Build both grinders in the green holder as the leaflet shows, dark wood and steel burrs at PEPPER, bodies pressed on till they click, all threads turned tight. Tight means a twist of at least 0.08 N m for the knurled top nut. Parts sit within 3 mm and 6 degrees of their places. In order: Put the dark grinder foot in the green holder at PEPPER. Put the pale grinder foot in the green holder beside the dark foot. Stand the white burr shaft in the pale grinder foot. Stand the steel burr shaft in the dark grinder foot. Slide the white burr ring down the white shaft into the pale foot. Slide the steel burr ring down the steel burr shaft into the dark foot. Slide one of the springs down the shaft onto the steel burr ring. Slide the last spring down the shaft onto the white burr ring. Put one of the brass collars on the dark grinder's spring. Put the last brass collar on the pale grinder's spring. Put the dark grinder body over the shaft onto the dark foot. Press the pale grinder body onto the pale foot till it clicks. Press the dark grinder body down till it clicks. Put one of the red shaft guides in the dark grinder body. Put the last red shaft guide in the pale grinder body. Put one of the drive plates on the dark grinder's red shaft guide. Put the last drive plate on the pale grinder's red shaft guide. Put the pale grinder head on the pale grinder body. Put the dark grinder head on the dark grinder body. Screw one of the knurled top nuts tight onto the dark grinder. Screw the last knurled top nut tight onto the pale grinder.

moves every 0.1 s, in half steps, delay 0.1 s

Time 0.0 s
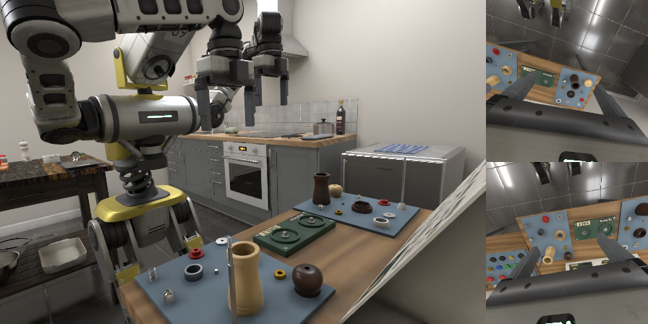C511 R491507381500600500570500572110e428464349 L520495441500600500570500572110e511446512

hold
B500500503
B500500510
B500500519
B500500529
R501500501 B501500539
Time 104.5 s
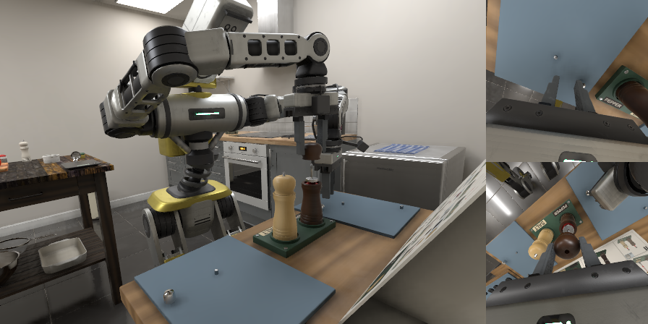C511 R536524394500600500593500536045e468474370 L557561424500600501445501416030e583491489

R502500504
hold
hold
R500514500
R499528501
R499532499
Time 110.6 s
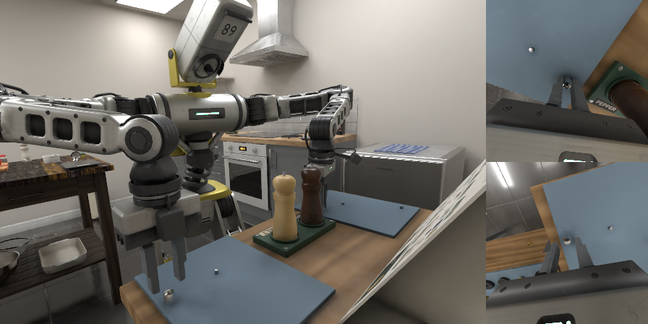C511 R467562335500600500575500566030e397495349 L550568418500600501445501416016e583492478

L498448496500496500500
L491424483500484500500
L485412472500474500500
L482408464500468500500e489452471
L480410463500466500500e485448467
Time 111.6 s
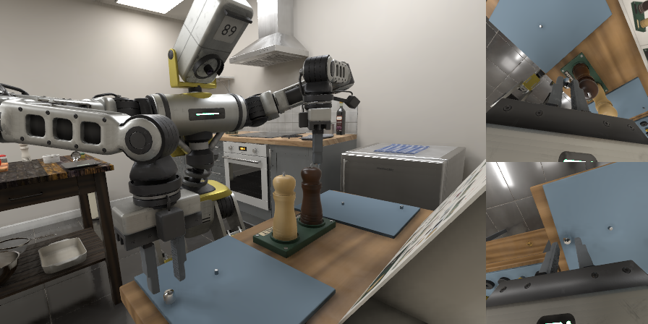C511 R467562335500600500575500566030e397495349 L543531405500600501484501401016e578475468

L492488485500486500500
L491488481500482500500
L488490475500478500500
L483490471500472500500
L482492467500468500500
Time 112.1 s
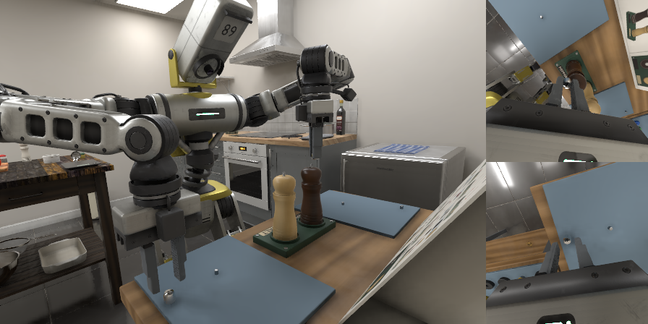C511 R467562335500600500575500566030e397495349 L540528400500600501502501400016e575472461

L485494472500474500500
L491496481499482499500
hold
L499500499499498501500
hold
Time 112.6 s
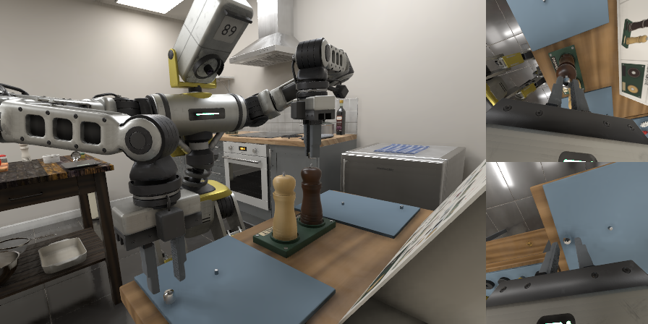C511 R467562335500600500575500566030e397495349 L537526394500600500520500402016e572470457

hold
L499506499
L497512500
L499516501501500499500
L500514500
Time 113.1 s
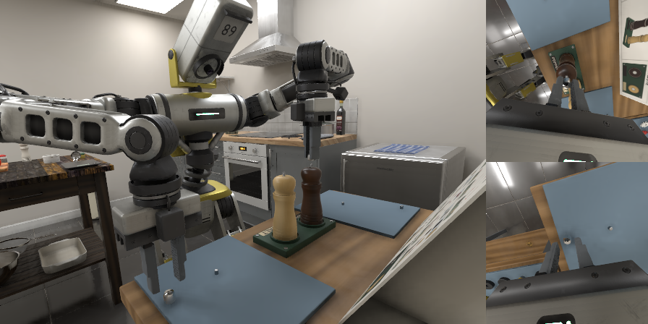C511 R467562335500600500575500566030e397495349 L537528394500600500520500402016e573471457

L500514500
L499514501
hold
L500502500
hold
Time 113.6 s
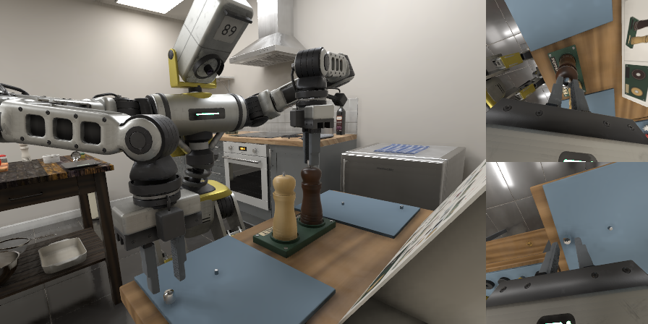C511 R467562335500600500575500566030e397495349 L537531395500600500520500402016e573472456

hold
L500502500500544500500
L500502500499590501500
L500502500499608501500e504514498
L500502500500608500500
L500502500500608500500
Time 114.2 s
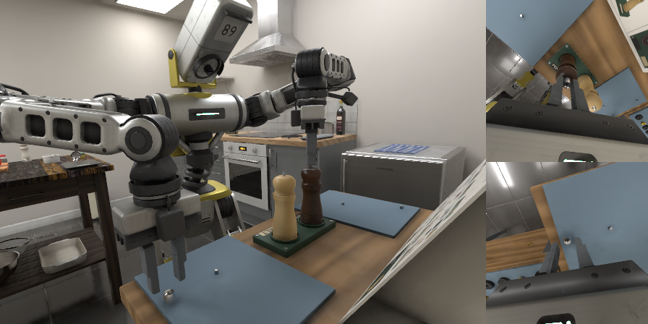C511 R467562335500600500575500566030e397495349 L537531395500600500459500409016e574475456

L500502500499610501500
L500502500499610501500
L500502500500608500500e503512497
L501502499500608500500
L500504500499608501500
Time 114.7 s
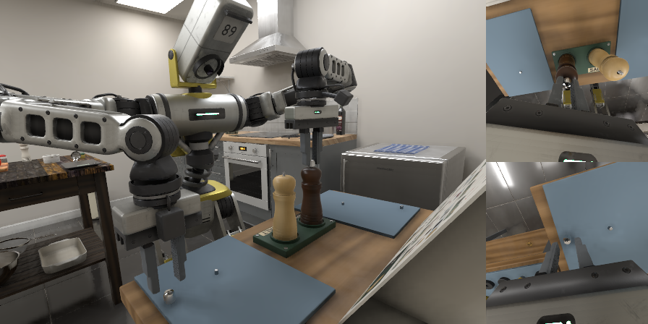C511 R467562335500600500575500566030e397495349 L537531395500600501401500488016e575479455

L500504500499608501500
L500504500500608500500
L500504500501608501500e501510496
L500504500501608501500
R500500500 L500504500500608500500
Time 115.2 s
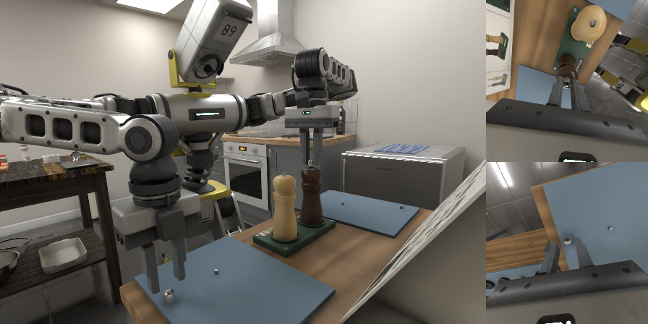C511 R467562335500600500575500566030e397495349 L537531394500600500437500578016e576483455

L500504500499610501500
L500504500500610503500
L500504500500608500500e500508497
L500504500500608500500
L500504500500608500500
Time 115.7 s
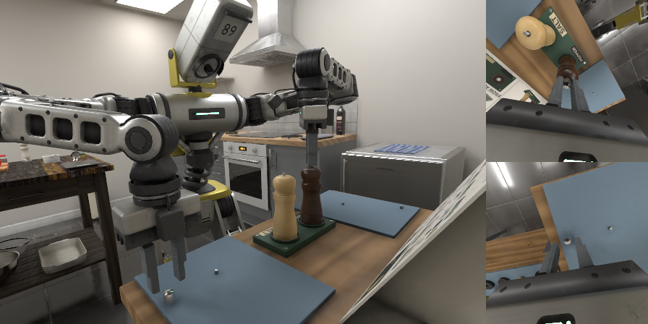C511 R467562335500600500575500566030e397495349 L537531394500600500534500594016e576486454

L500504500500608500500
L500504500500608500500
L500504500499608501500
L500504500499608501500e501506501
L500504500500608500500
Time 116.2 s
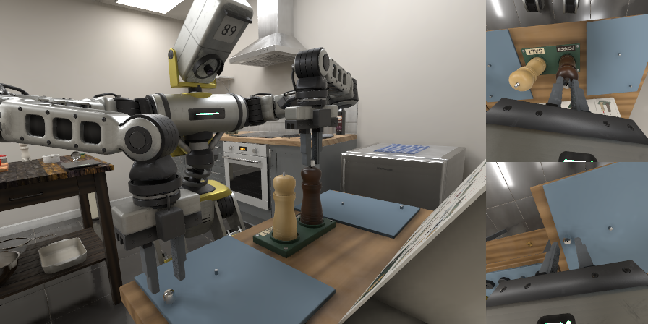C511 R467562335500600500575500566030e397495349 L537531395500600500598500521016e576489454

L500504500500600500510
L500504500500564500509
hold
hold
hold
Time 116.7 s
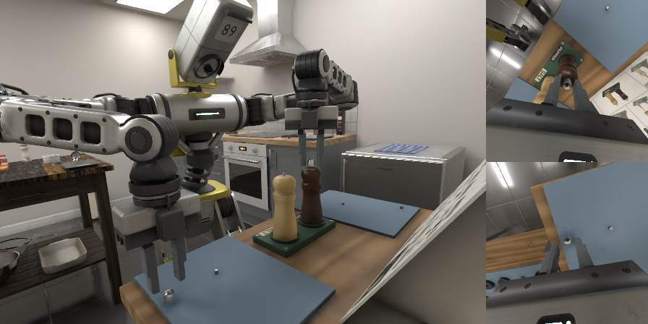C511 R467562335500600500575500566030e397495349 L537532395500600500593500463025e576490453

hold
L501500499500454500500
L500500500500408500500
L500500500501392501500
L500498500501392501500e499488501
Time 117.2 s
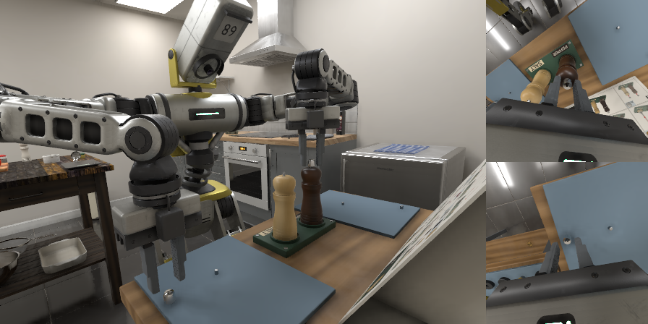C511 R467562335500600500575500566030e397495349 L537531395500600500599500516025e576490453

L500498500500390500500
L500500500501390499500
L500500500501392499500e499486501
L500500500500392500500
L500500500500390500500
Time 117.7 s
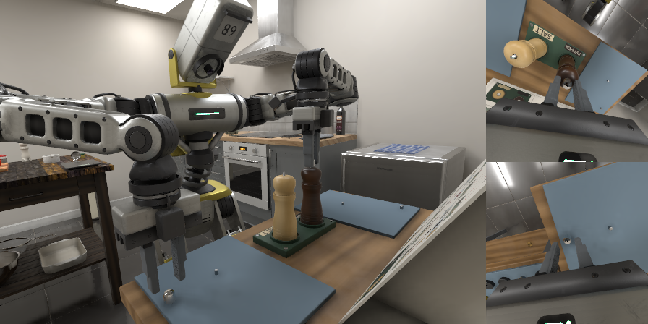C511 R467562335500600500575500566030e397495349 L537531394500600500537500593025e576486454

L500500500500390500500
L499500499501390499500e497482503
L500500500501390499500
L500500500500390500500
L500500500500392500500
